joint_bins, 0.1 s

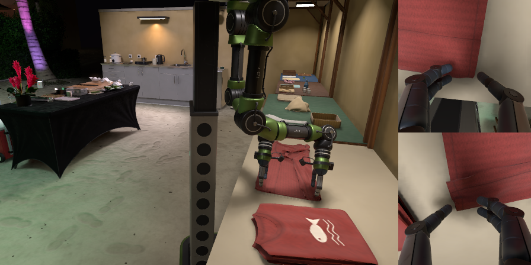R joints -8 -11 94 -31 -100 -62, 361 -229 851, 3 8 -100, 36 93 8, 45, tips 0 -32 145, 12 31 147, -12 31 146. L joints -74 -8 91 26 -55 133, 147 -143 853, 2 5 -100, -36 -93 -6, 46, tips 0 32 146, 12 -31 147, -12 -31 147. Torso joints 793. Base. Camera -201 -1218 1448, 5 94 -32, 100 -5 1

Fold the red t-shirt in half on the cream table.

128 128 128 127 128 127 92 128 128 128 128 128 128 128 128 128 128 128 128 128 128 128 92 128 128 128 128 128 128 128 128 128 128 128 128 128
